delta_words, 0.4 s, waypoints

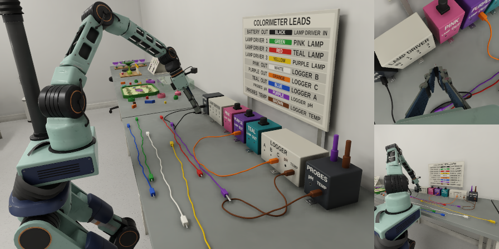R 17 391 1331, 42 91 -3, -6 -1 -100, 13. Base. Camera 1266, -2 33 94, 100 7 0

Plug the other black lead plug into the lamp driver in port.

R right 13 down 2 away 82 tipaway 1 ccw 13 close 13 B500500500
